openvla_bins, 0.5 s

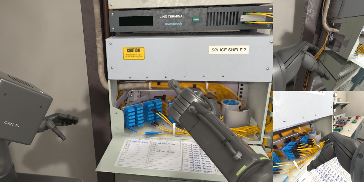R 180 69 678, -10 37 92, 95 -24 20, 61, tips 13 -11 103, 13 89 104, 5 37 62, -8 34 55, -18 32 50. L -248 138 861, 90 44 3, -25 56 -79, 81, tips 13 10 103, 18 -89 104, 3 -89 105, -11 -90 102, -24 -88 86. Camera 397, -3 -95 -30

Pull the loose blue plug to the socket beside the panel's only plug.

102 138 139 108 64 103 191 128 128 128 128 128 128 128 128 128 128 128 128 128 128 128 128 128 128 128 128 128 255 128 128 128 128 128 128 128 128 128 128 128 128 128 128 128
